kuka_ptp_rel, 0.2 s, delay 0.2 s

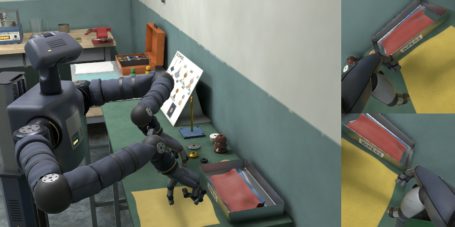R joints 94 61 -89 114 75 -65 38, 531 -218 93, -7 1 -100, 94 32 -7, 60, tips 15 9 124, 23 84 125, 6 84 125, -10 40 66, -21 39 59. L joints 97 12 -92 110 66 -101 116, 463 -26 93, -6 -6 -100, -94 -33 7, 60, tips 15 -9 124, 24 -84 125, 6 -84 125, -10 -40 66, -21 -39 60. Torso joints 617. Base. Camera 660 -1355 843, -13 92 -37, 99 13 -2

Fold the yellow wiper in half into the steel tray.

R: PTP_REL {A1 -1.52, A2 1.63, A3 -0.55, A4 2.02, A5 -1.88, A6 1.19, A7 0.90}
R: GRIP(59.7)
L: PTP_REL {A1 -1.31, A2 -0.76, A3 -1.03, A4 1.06, A5 -1.23, A6 -0.18, A7 2.06}
